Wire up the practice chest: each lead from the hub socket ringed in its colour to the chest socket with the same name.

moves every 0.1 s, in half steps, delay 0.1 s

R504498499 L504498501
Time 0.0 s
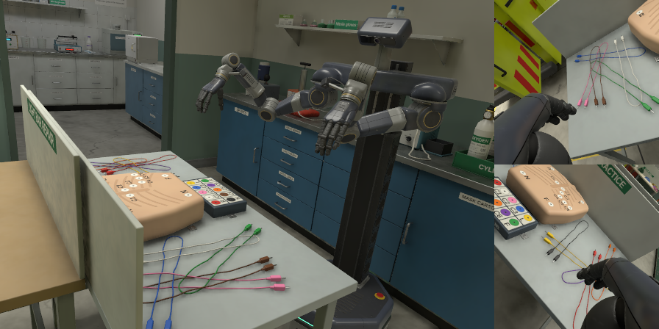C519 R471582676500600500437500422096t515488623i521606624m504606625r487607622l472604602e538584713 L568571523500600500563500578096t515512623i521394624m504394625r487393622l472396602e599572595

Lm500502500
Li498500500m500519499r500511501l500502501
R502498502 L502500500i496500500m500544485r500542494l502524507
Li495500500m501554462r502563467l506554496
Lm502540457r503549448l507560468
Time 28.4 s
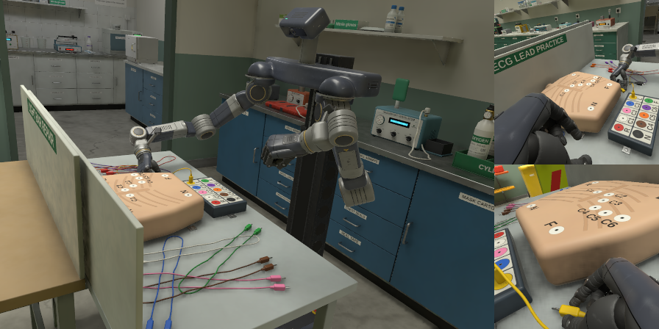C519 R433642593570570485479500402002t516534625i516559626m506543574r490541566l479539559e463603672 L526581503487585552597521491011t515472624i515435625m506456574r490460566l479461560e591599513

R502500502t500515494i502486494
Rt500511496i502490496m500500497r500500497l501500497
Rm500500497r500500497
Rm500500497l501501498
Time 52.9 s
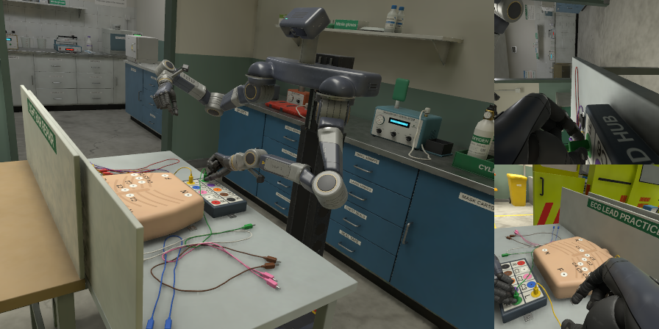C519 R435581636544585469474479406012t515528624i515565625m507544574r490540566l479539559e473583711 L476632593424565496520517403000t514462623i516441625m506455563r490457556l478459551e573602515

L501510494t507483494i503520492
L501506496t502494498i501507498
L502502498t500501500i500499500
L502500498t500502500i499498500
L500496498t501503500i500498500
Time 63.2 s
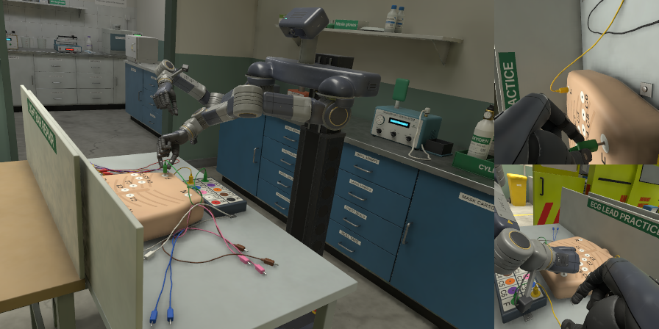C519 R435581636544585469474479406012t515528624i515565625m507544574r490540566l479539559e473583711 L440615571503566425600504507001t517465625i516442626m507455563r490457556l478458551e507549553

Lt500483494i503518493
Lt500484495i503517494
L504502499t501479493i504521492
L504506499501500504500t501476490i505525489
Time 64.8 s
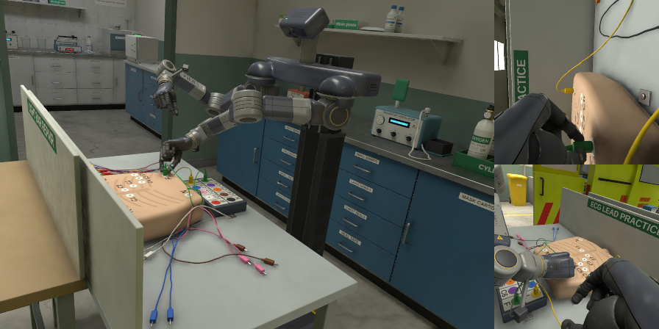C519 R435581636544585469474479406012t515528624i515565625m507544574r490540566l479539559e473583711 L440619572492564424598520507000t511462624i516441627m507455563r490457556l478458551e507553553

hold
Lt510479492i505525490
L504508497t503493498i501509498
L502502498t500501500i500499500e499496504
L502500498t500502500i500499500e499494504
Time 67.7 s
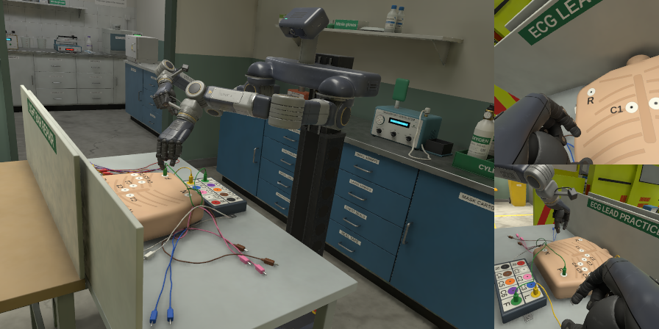C519 R435581635544585469474479406012t515528624i515565625m507544574r490540566l479539559e473584711 L450598521492600499540504592017t515475624i515431626m506456574r490460566l479460559e536548511

L525516398516458534500e562536460
L524524402515456536500e559540467
Re498500498 L524534412511454539500e552544476
L524542420507452539500e544554484
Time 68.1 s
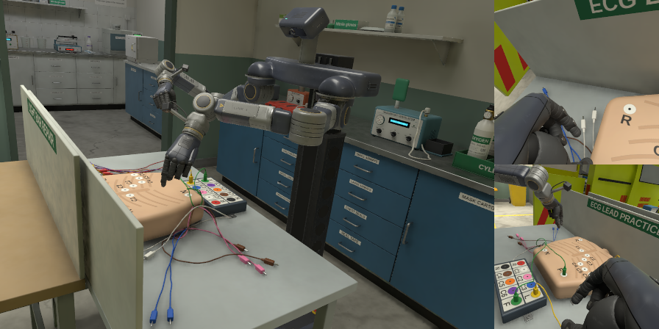C519 R435581635544585469474479406012t515528624i515565625m507544574r490540566l479539559e473583711 L454602502469595504511499599017t515475624i515431626m506456574r490460566l479460559e547554505

L522556433504450542500e533562492
L518568444500450543500e522566500
L512580455498450541500e508568509
L505582460494454536500
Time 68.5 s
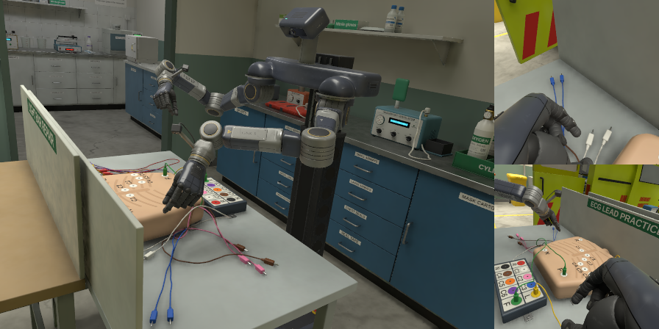C519 R435581635544585469474479406012t515528624i515565625m507544574r490540566l479539559e473584711 L456615487442581490475494597017t515475624i515431626m506456574r490460566l479460559e555567503

L498580466494470523500
L495574472496484513500
L494558479499492506500e485528517
L495542487e486512511
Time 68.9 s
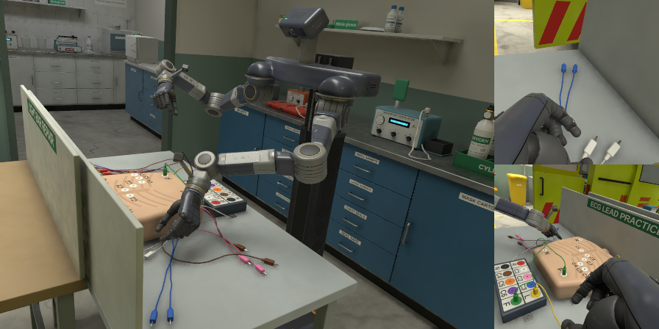C519 R435581635544585469474480406012t515528624i515565625m507544574r490540566l479539559e473583711 L455633479434570475457491590017t515475624i515431626m506456574r490460566l479460559e552581508

L499520494
hold
L502498500
hold
L502500498
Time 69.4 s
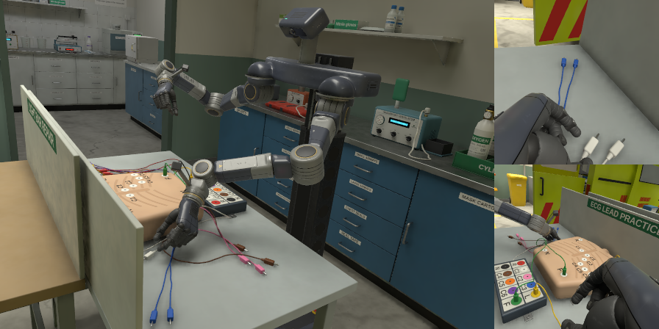C519 R435581635544585469474479406012t515528624i515565625m507544574r490540566l479539559e473583711 L454636478434570475457492590017t515475624i515431626m506456574r490460566l479460559e551582508

L497508494
L492518491
L490522488502502498500
L490520488
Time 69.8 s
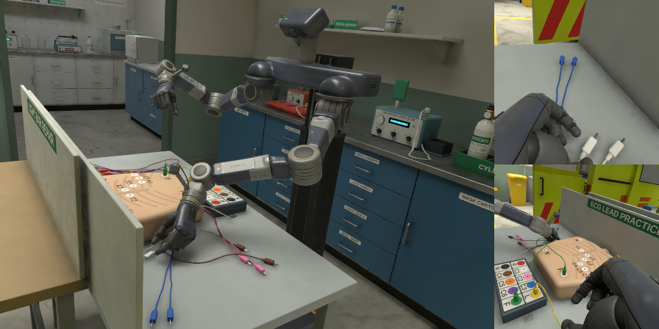C519 R435581635544585469474479406012t515528624i515565625m507544574r490540566l479539559e473583711 L453639477434571475457491590017t515475624i515431626m506456574r490460566l479460559e550582509

L492516489
L492512491
L497506494
Lr500500501
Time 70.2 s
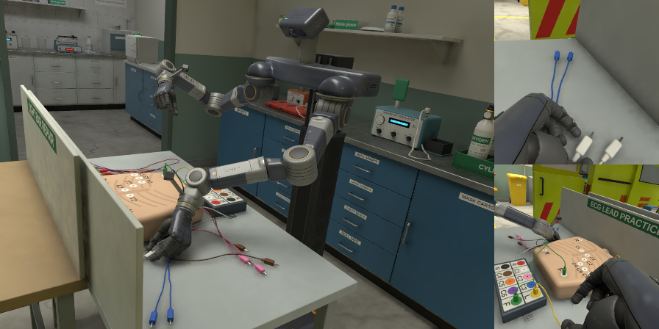C519 R435581636544585469474479406012t515528624i515565625m507544574r490540566l479539559e473583711 L450642475434571476457491590017t515475624i515431625m506456574r490460566l479460559e547584511

hold
Lt500497500i500504500
Lt500496500i500505500
Lt500496500i500505500
Lt500496500i500505500
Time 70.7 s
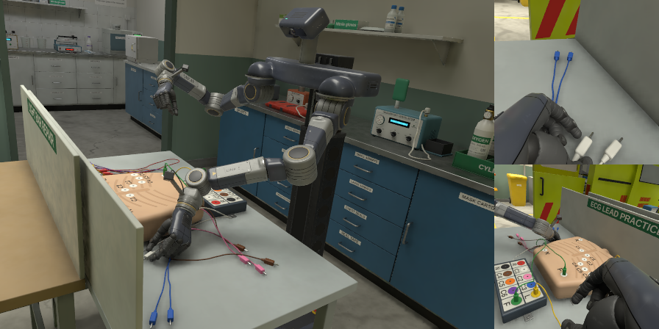C519 R435581636544585469474479406012t515528624i515565625m507544574r490540566l479539559e473583711 L450642474434571476457492590012t515472624i515435625m506456574r490460566l479460559e547584511

Lt500497500i500505500
Lt499497500i500505500
Lt500496500i501506500
Lt500496500i501506500
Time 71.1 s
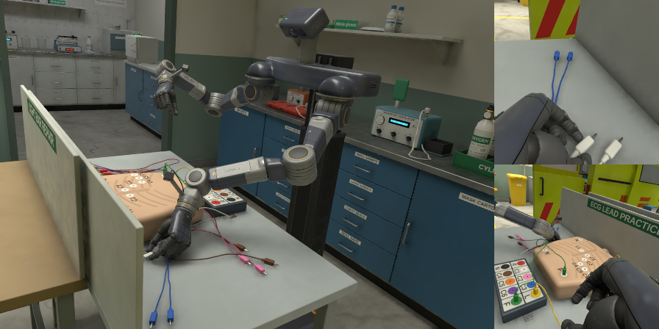C519 R435581636544585469474479406012t515528624i515565625m507544574r490540566l479539559e473583711 L450642475434571476457492590006t515469624i516440626m506456574r490460566l479460559e547584511

Lt501494499i501507498r500500499
Lt502484495i503517493m500500497r500500497l500500498
Lt503474490i505526488
Lt503476491i504523490m500500497r500500497l500500497
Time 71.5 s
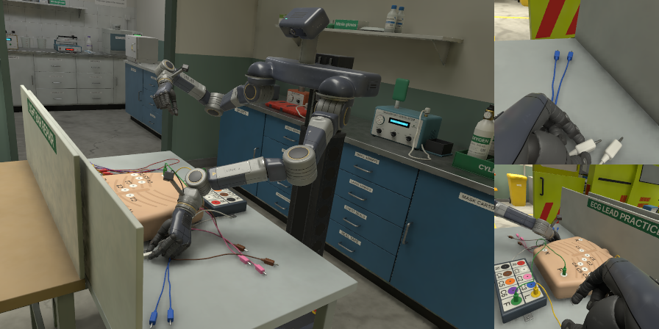C519 R435581636544585469474479406012t515528624i515565625m507544574r490540566l479539559e473583711 L450642475434571476457491590003t515467624i517443625m506456574r490460565l479460559e547584511

Lt503475490i504525488m500500497r500500497
Lm500500497r500500497l501499498
Lt503478492i504522490m500500497r500500497l501499498
Lt502486496i502515495m500500497r500500497l500499498
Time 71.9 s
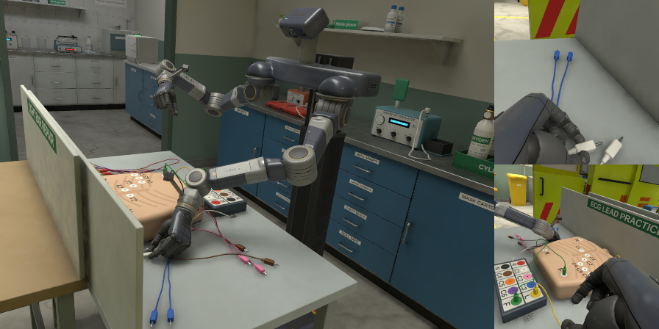C519 R435581635544585469474479406012t515528624i515565625m507544574r490540566l479539559e473583711 L450642475434571476457491590001t514466624i517444625m506456569r490460561l479460556e547584511

Lt502489497i501512496m500500497l500500498
Lm500500497r500499497l500500498
Lt503485496i502516494m500500497l500499498
Lt502487496i502514495
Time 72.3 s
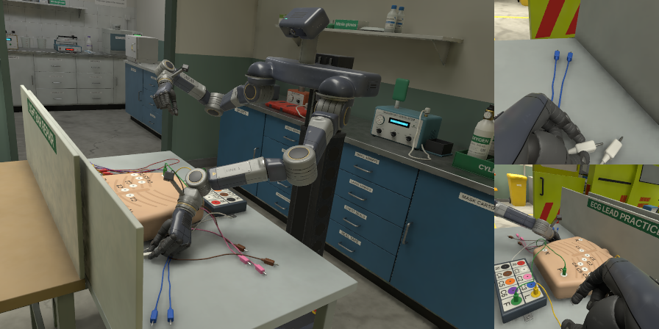C519 R435581636544585469474479406012t515528624i515565625m507544574r490540566l479539559e473583711 L450642475434571476457491590002t514466624i517443626m506456566r490460558l479459553e547584511

L505490503t502484495i502517493m500499498r499499499l500499499
L508468511t503481494i503520492
L510440519t502488496i502514495r500499499l500500499e511472484
L515418526i498513495r500498499e514462479
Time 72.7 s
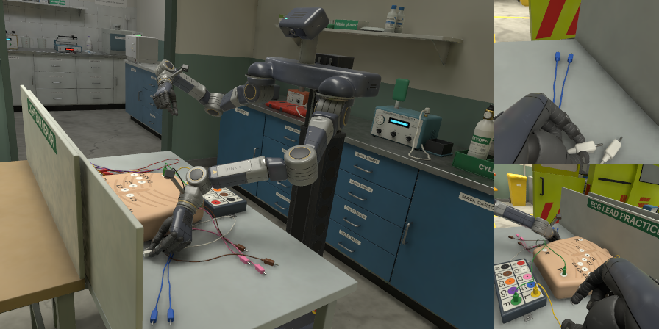C519 R435581635544585469474480406012t515528624i515565625m507544574r490540566l479539559e473583711 L451638476434571476457491590000t512464624i525446626m506455563r490459556l478458551e549581509

L519402535t505489497i493512495e514460479
L520388543t506484495i500516493e512454479
L522382553t505481494i502519492e505454485
L524384563t504478492i503522490e500454490
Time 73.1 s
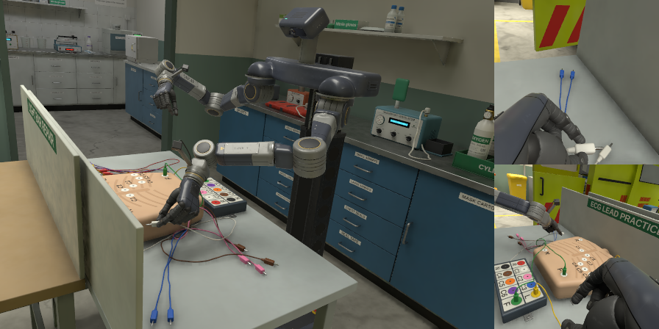C519 R435581635544585469474479406012t515528624i515565625m507544574r490540566l479539559e473584711 L454619483434571476457491590002t512466624i517444626m506455563r490457556l478458551e552574505

L527402568503514493500t504476491i504524489e506452489
L527428568506538480500t505474490i505526487e527454483
L527452568507556470500e535458483
L527466570506564464500e530462488
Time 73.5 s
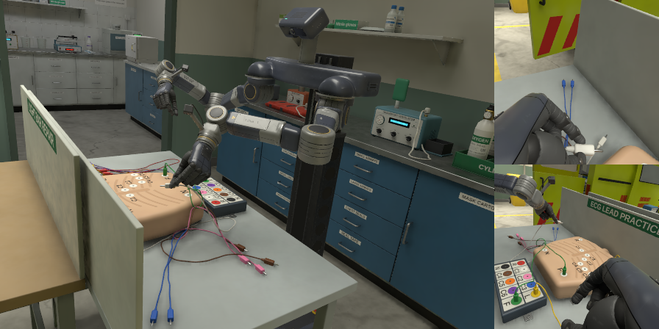C519 R435581636544585469474479406012t515528624i515565625m507544574r490540566l479539559e473583711 L461597500438578489474492596000t508465623i517445626m506455563r490457556l478458551e557561501

L526478574502566465500e523462492
L525486577498564466500
L523490577493564465500
L523494577487566466500
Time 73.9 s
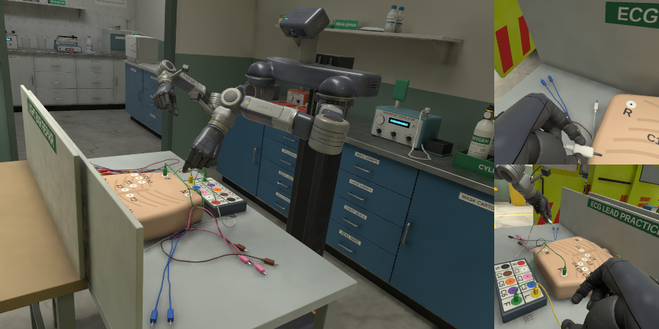C519 R435582635544585469474479406012t515528624i515565625m507544574r490540566l479539559e473584711 L466594515459590512514494599000t506465623i517446625m506455563r490457556l478458551e560556500

L523498577484566468500t510478492i503521490e487468505
L522500573480566469500t509486496i502514494e479464508
L518502566476566472500t508488497i501512495e474470511
L518504562473566475500t508489498i501511496e474474511
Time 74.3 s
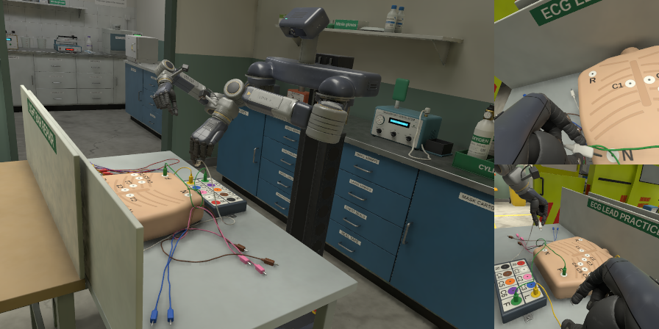C519 R435581635544585469474479406012t515528624i515565625m507544574r490540566l479539559e473583711 L473594534493599511564496577000t507465623i518446625m506455563r490457556l478458551e556547502

L517504558471566477500t507488497e472474513
L516506552468566482500t506487497e476476513
L517508546465566486500t504488496e480480512
L516510542464566491500e485482509
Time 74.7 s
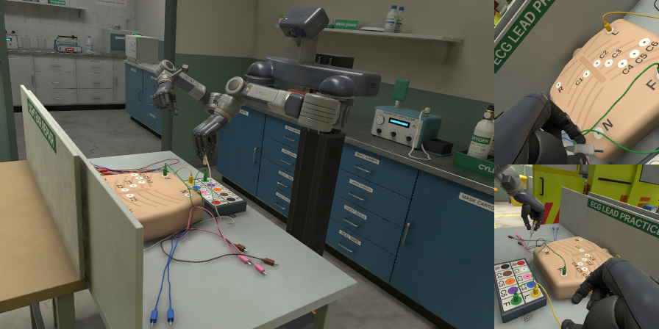C519 R435581636544585469474479406012t515528624i515565625m507544574r490540566l479539559e473583711 L476595545509599486593497537001t509466624i518445626m506455563r490457556l478458551e551542505

L515512538465566496500e493484507
L516516534464566501500e502488502
L518522529464566505500t504486496i502515494e510492498
L519530525465566509500t503488497i501513495
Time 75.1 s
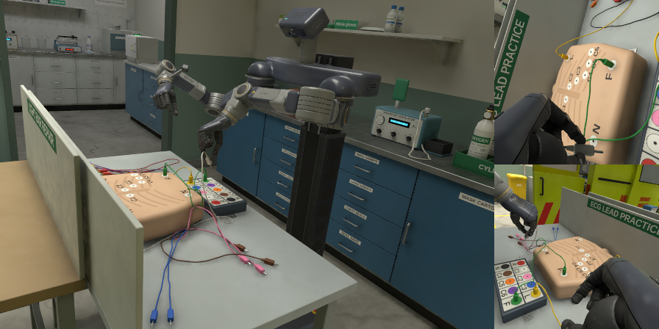C519 R435581636544585469474479406012t515528624i515565625m507544574r490540566l479539559e473583711 L478598551499591460600498494001t508466623i518445626m506455563r490457556l478458551e550539506

L518542521466564515500t504486496i501515494
L518556519469564518500t505484495i501517493
L517568517475552517500t505486496i501515494e523550483
L513576514486532511500t505487497i500512495
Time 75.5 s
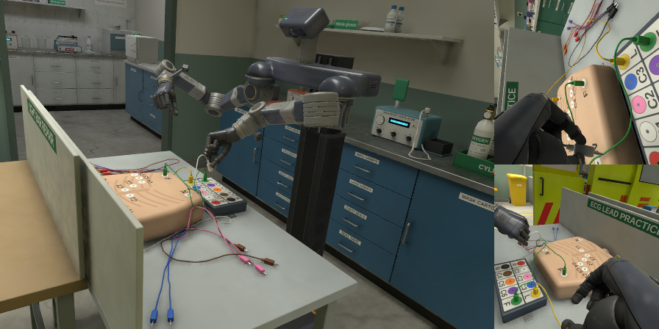C519 R435581636544585469474479406012t515528624i515565625m507544574r490540566l479539559e473583711 L481608556463575445582500443000t507465623i519446626m506455563r490457556l478458551e555546502

L506572509495516505500t505489497i500511496
L503558504
L502538502500500502500
hold
